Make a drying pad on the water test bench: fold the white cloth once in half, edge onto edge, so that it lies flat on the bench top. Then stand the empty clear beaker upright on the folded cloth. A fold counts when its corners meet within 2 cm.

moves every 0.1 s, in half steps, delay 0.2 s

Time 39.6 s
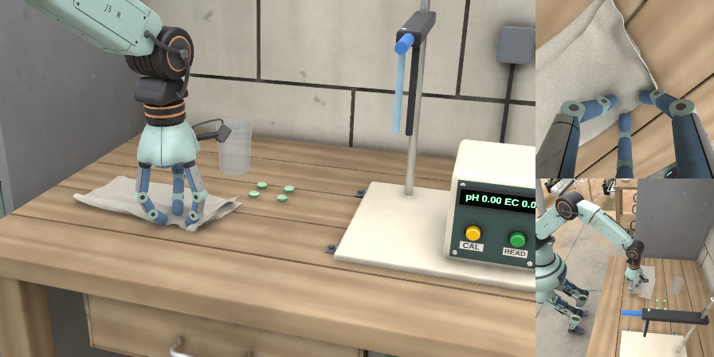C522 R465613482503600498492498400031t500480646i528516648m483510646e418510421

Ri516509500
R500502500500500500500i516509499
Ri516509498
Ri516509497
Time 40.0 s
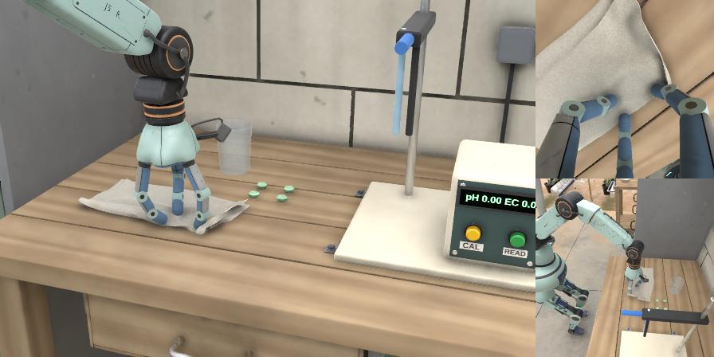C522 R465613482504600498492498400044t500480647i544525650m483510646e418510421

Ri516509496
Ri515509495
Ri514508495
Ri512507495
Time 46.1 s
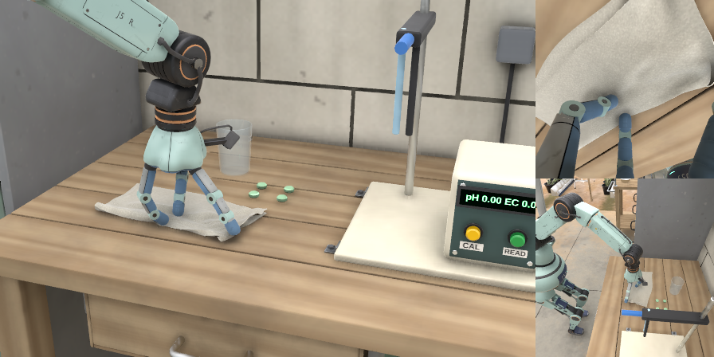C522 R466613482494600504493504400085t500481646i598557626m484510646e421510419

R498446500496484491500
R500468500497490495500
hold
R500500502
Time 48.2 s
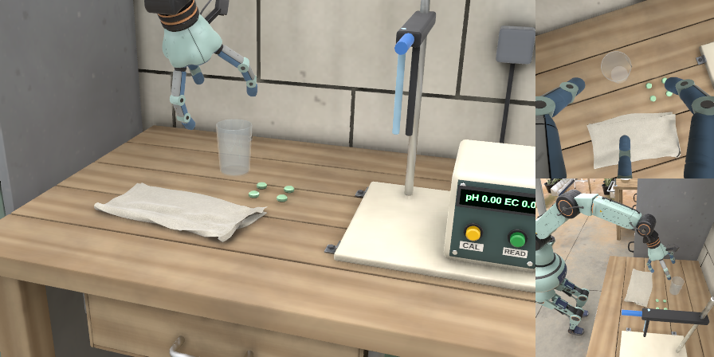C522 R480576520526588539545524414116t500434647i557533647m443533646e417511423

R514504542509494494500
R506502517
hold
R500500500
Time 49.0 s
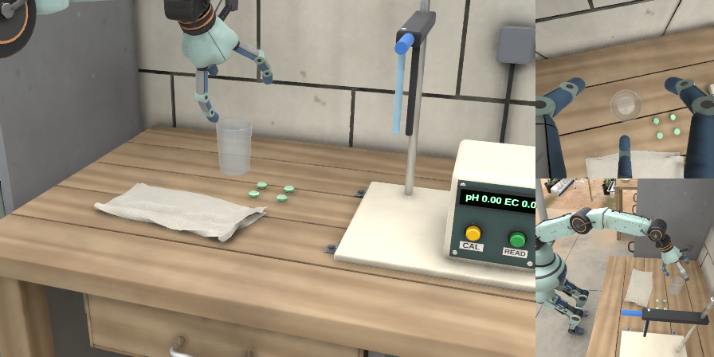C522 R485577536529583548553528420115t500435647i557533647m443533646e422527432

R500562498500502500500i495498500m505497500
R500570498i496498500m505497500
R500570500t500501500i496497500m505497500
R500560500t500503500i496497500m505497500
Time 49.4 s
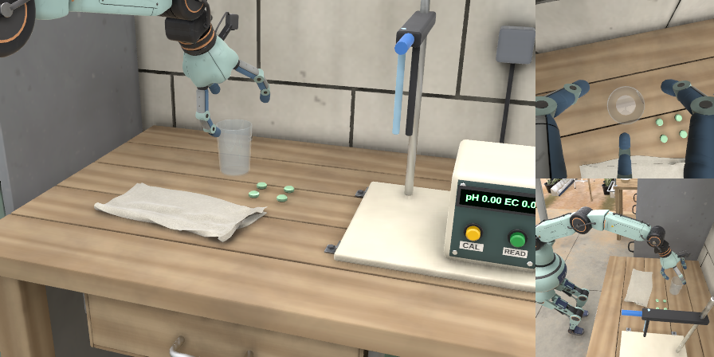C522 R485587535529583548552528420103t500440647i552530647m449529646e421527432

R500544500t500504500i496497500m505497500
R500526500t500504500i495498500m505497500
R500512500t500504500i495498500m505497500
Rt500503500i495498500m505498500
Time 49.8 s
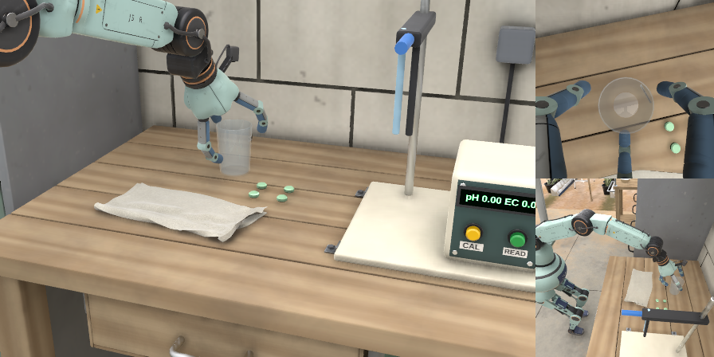C522 R485600535529583548552528420093t500443647i547527647m455526646e422530433

Rt500503500i496497500m504498500
Rt500504500i496497500m504498500
Rt500505500i496497500m504497500
Rt500505500i496497500m504497500
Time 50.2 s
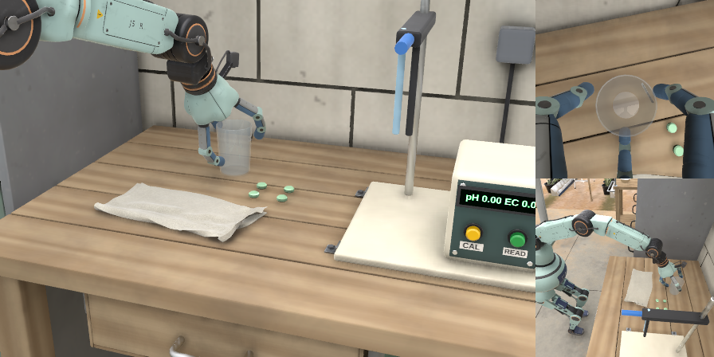C522 R485601535529583548552528420083t500447647i542525647m460523646e422531433

Rt500505500i496498500m504497500
Rt500505500i496498500m504498500
Rt500505500i496498500m504498500
Rt500505500i496498500m504498500
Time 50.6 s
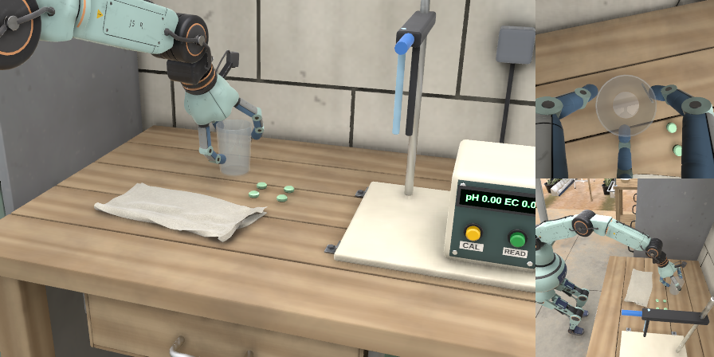C522 R485601535529583548552528420073t500452647i538522647m464520646e422531433

Rt500505500i496498500m504498500
Rt500501500i498499500m501500500
Rt500504499i494496498m506497498
Rt500507498i489494497m510494497
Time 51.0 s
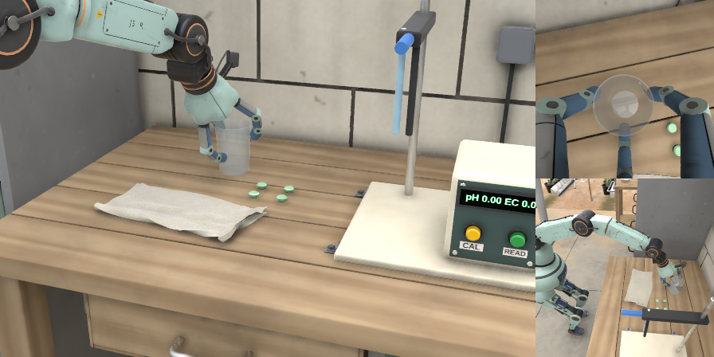C522 R485601535529583548552528420065t500457647i536521647m467519647e422531433

Rt500509498i488493497m512493497
hold
R499488496i489493497
R498472492
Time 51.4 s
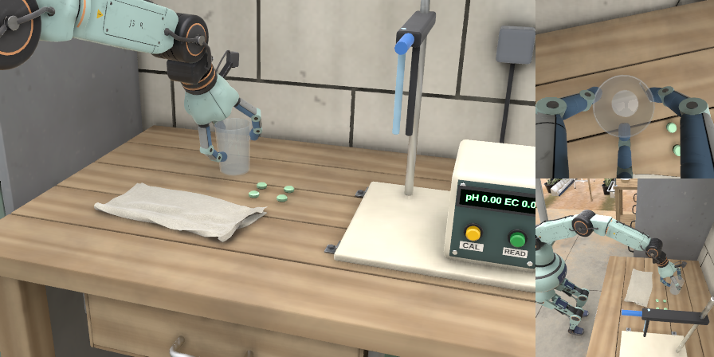C522 R485601535529583548552528420062t500459646i534520646m468518646e422531433

R491456482m508497498
R486444468
R476452446493500504500
R467468426483500508500i491492498
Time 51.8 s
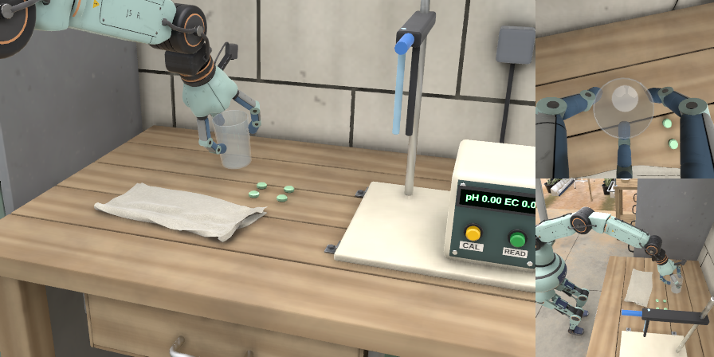C522 R485596533529583548552528420059t500460646i533520646m471516646e421526431

R460482413480500511500
R457492410481500513500
R458498407479500514500
R461502409478498512500
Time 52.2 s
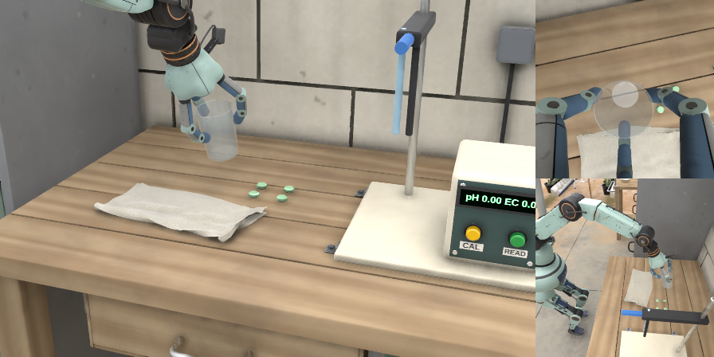C522 R478588518525588541551524417059t500460646i533520646m471516646e416510423

R464512420482500511500i491491497
R469524432489500507500
R478530452495500503500
R486528470
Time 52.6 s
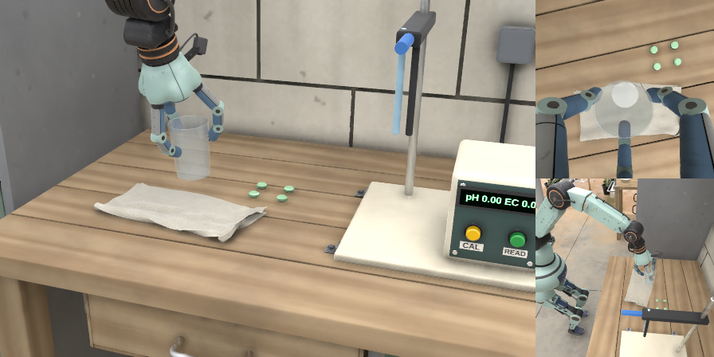C522 R469589499517594529550517415059t500460646i533520646m472516646e411499414

R495520487
R499508496498500500500
hold
hold
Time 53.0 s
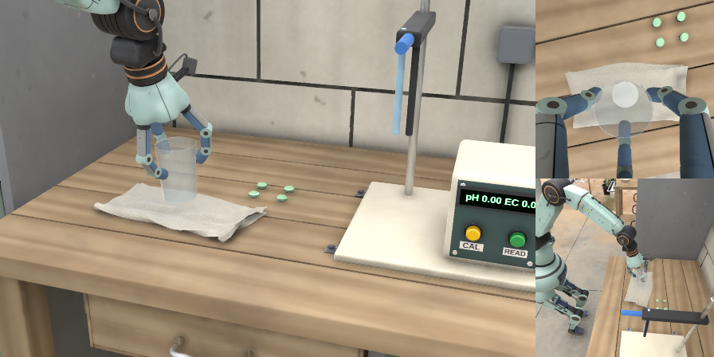C522 R465594491516595527550516415059t500459646i534519646m472516646e410496411

R500502500
R500506500
R500510500
R500512500
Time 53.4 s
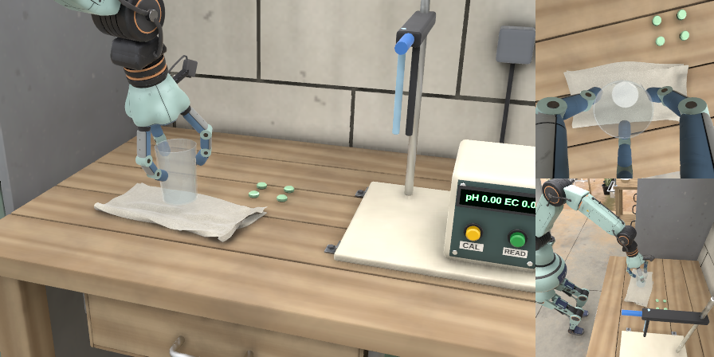C522 R465595491516595526550515415059t500459646i534519646m472516646e410497411

R500512500t500508499i490490497m505499499
R500510500
R500510500
R500510500
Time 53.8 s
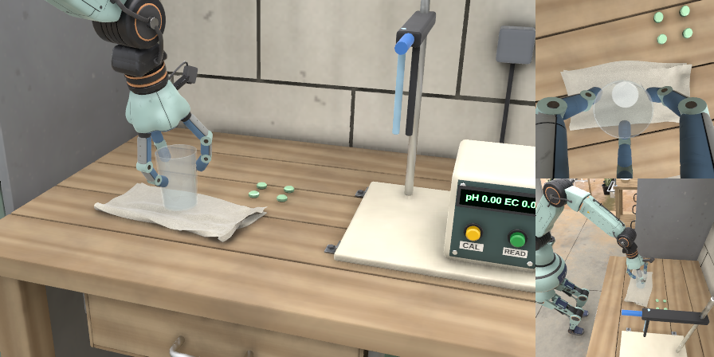C522 R465598491516595526550515414059t500459646i534519646m472516646e411497412

R500512500
R500512500
R500512500
R500498500i491492497m504499499
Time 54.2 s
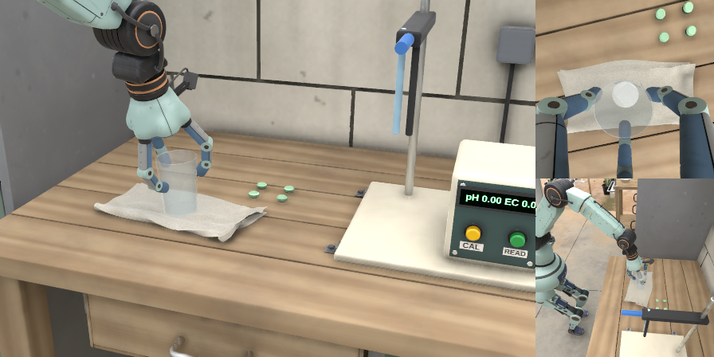C522 R465600491516595526550515415059t500459646i534519646m472516646e411498413

hold
hold
Ri489492497m503498499
hold
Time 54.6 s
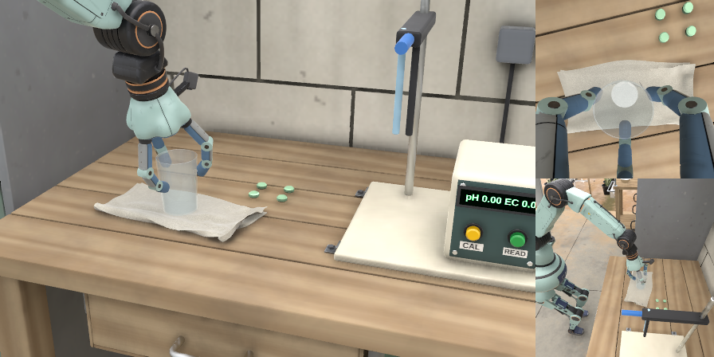C522 R465600491516595526550515414059t500459646i534518646m472517646e411498413

hold
Rt500504499i495495499m502499500
R498500500t500499500i501500500m501500500
Rt500498500i502501500m499501500
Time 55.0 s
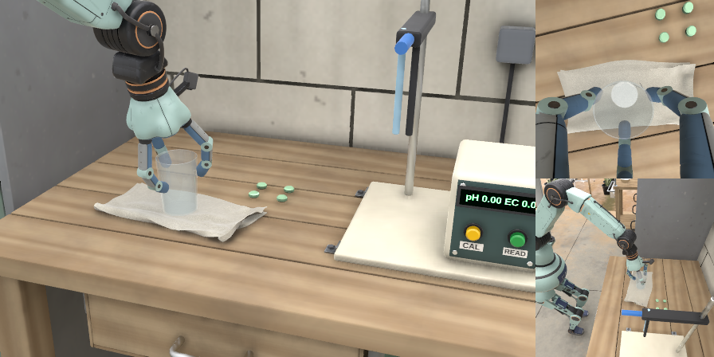C522 R465600491516595526550515415059t500460646i534519646m471516646e411498413

R500500500t500496500i504502500m497502500
Rt500490500i509505500m486508500
Rt500480500i518510500m478513501
Rt500485500i514509500
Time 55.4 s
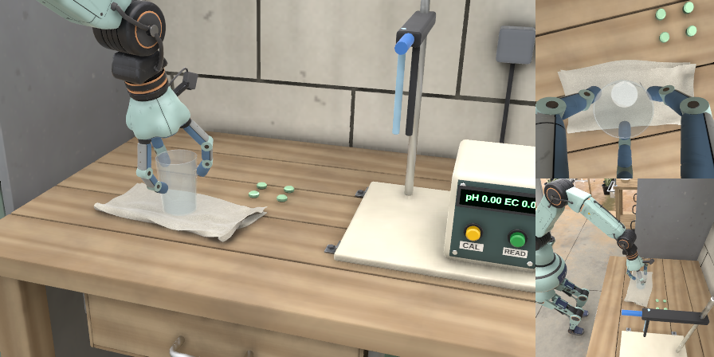C522 R465600491516595526550515415064t500456646i537520646m470517646e411498413

hold
Rt500499500
hold
hold
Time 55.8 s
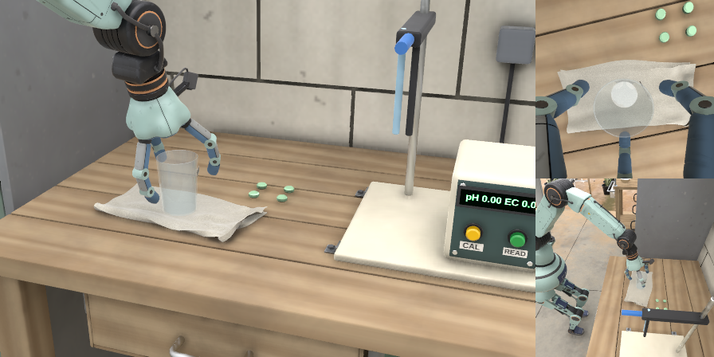C522 R465600491516595526550515415102t500440647i551529646m449529647e411498413

hold
R500490500
R500474500
R500454500
R500434500
R496422493
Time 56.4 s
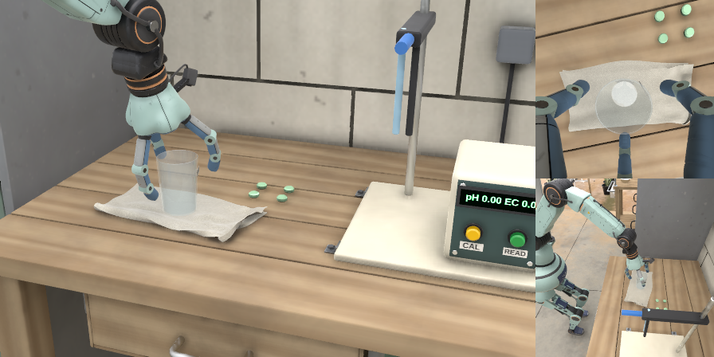C522 R465597491516595526550515414103t500440647i552530646m449530647e410497412

R487416481
R477426465
R466444447
R463464443500500500500
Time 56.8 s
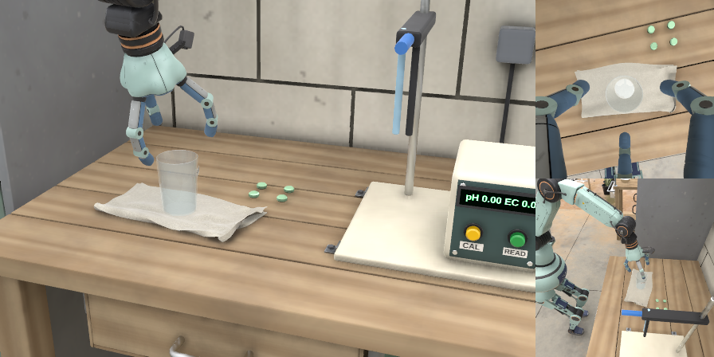C522 R464581490516595526550515415103t500440647i552530646m449530647e407492406

R468474452
R478484468
hold
R500500498
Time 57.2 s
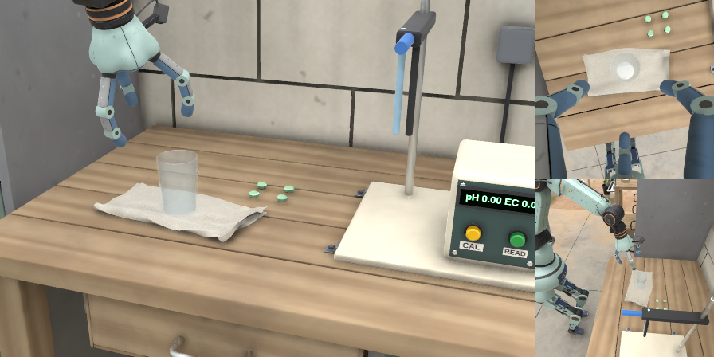C522 R456572478516595527550515415103t500440647i552530646m449530647e399483395

hold
hold
hold
hold
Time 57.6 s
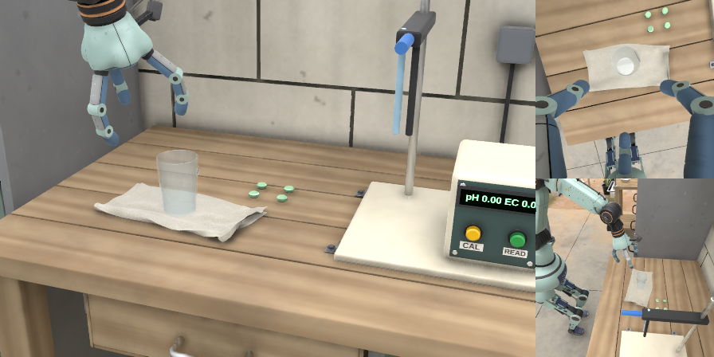C522 R455571477516595526550515415103t500440647i552530646m449530647e398483393

hold
hold
hold
hold
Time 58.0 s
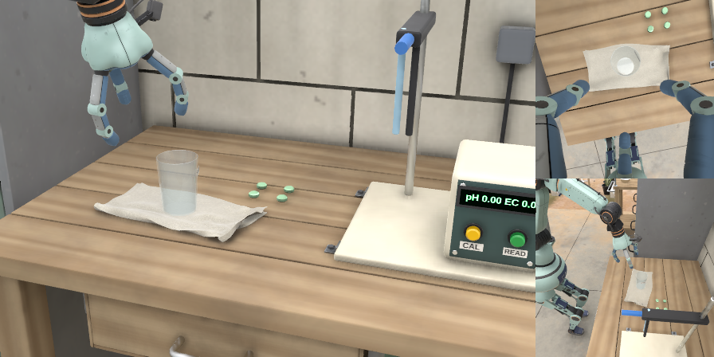C522 R455571477516595526550515415103t500440647i552530646m449530647e398483393

hold
hold
hold
hold
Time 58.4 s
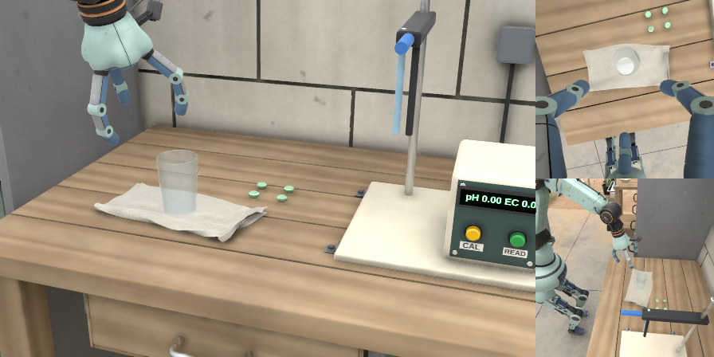C522 R455571477516595526550515415103t500440647i552530646m449530647e398483393

done
